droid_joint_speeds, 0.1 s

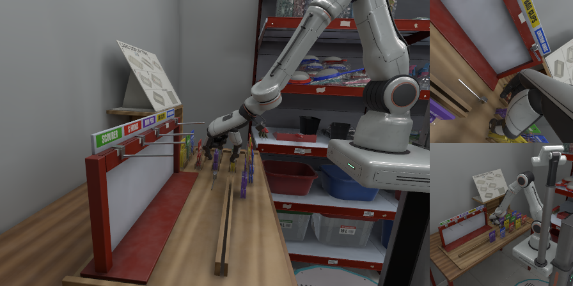R joints -6 20 131 -120 26 100, 592 -35 91, 2 -36 -93, 100 -1 3, 41, tips 21 23 176, 21 109 178, 9 62 105, -14 57 94, -30 55 85. Torso joints 588. Base. Camera 540 823 356, 9 -97 -24, -99 -10 4

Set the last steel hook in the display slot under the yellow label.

[-0.09, 0.24, -0.20, 0.03, 0.07, 0.02, 0.70, 0.000, 0.000, 0.000, 0.000, 0.000, 0.000, 0.000, 0.000, 0.000, 0.000, 0.000, 0.000, 0.000, 0.000, 0.000, 0.000, 0.000, 0.000, 0.00]
